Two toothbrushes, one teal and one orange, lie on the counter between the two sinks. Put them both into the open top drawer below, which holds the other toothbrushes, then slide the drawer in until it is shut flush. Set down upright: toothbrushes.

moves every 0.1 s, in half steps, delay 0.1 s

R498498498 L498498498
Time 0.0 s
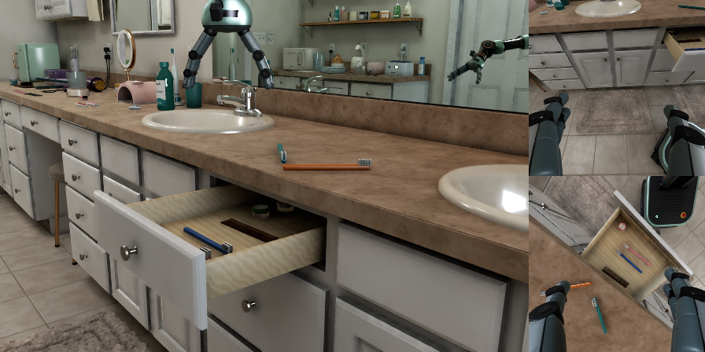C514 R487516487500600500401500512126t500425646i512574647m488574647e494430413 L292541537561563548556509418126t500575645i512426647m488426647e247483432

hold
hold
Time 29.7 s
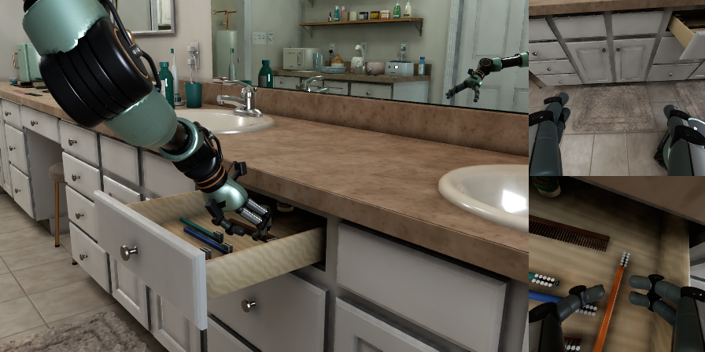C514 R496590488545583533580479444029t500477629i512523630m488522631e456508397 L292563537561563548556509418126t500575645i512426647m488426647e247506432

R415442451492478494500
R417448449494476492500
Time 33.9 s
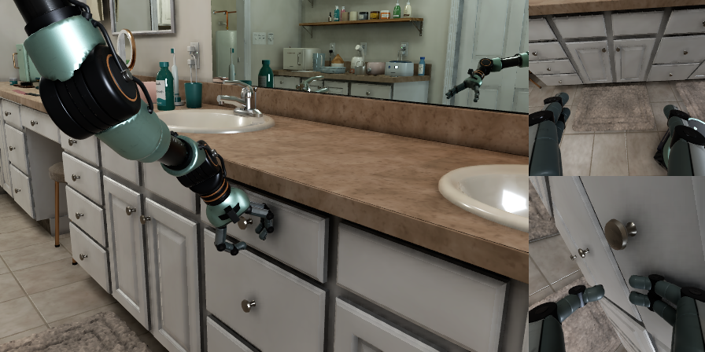C514 R498601502546581536581445520029t500476629i512523631m488523631e448515415 L292563537561563548556508418126t500575645i512426647m488426647e247506432

hold
hold
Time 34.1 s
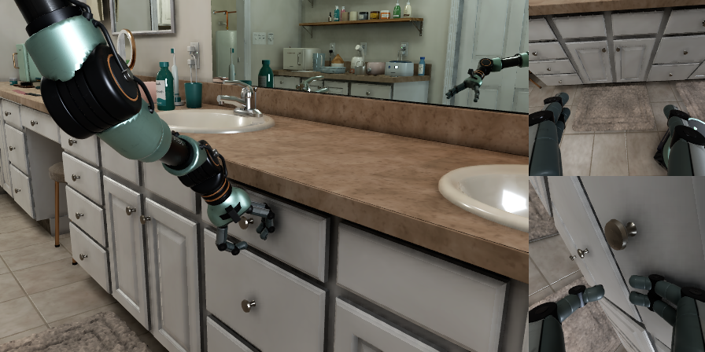C514 R499601502546581536581445520029t500476629i512523630m488523631e448515415 L292563537561563548556508418126t500575645i512426647m488426647e247506432

R502498500
hold
R504498502
R504498502
R504498502
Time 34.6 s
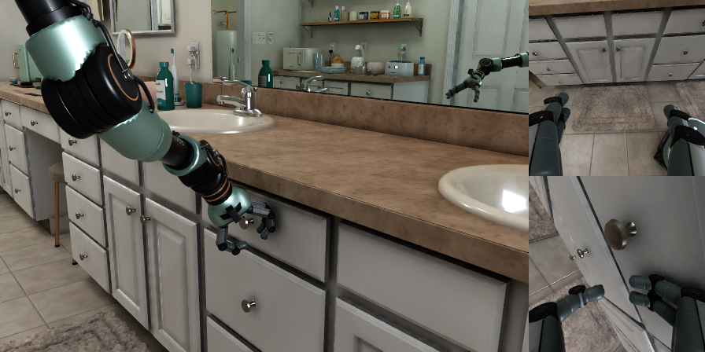C514 R499601502546581536581445520029t500476629i512523630m488523631e449515416 L292563537561563548556508418126t500575645i512426647m488426647e247506432

R504498502i500502501
hold
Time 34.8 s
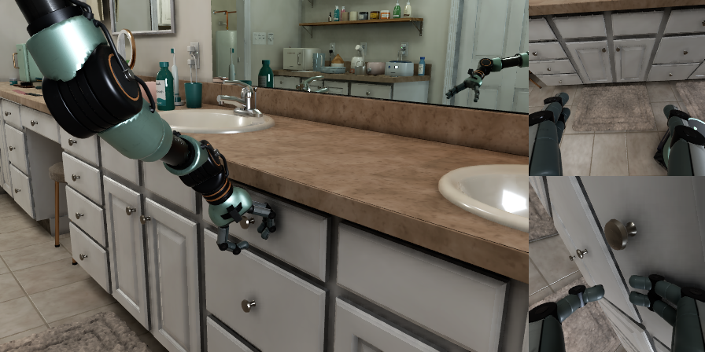C514 R499601503546581536581445520029t500476629i512523630m488523631e449515416 L292563537561563548556509418126t500575645i512426647m488426647e247506432

R504498502
hold
